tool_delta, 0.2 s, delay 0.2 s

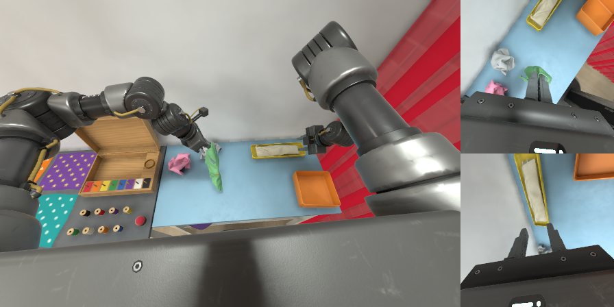R 324 568 421, -17 87 45, 7 47 -88, 38. L -89 499 365, 40 89 22, 45 2 -89, 2. Base. Head -5 57. Camera 838, 0 84 54, 100 0 0

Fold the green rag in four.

R500500500 L501501500500500500498 B500500500 E501500
